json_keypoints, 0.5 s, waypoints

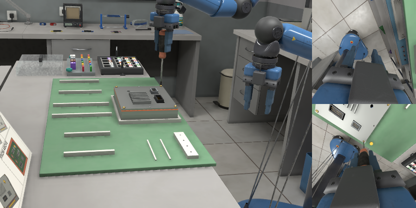R 607 -97 1064, 0 0 -100, 69 -72 0, 30. L 401 270 967, 0 0 -100, 76 -65 0, 50. Base. Camera 924 1242 1342, -21 -92 -34, -98 20 5
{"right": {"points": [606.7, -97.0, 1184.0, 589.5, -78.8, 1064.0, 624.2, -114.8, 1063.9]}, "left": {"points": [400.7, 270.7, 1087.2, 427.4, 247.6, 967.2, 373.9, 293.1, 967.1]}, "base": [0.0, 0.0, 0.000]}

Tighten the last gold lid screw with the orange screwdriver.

{"right": {"points": [606.6, -96.7, 1178.0, 597.2, -100.4, 1057.9, 616.5, -93.3, 1058.0]}, "left": {"points": [399.8, 271.1, 1087.0, 426.6, 248.0, 967.1, 373.1, 293.6, 967.0]}, "base": [0.2, -0.1, 0.000]}
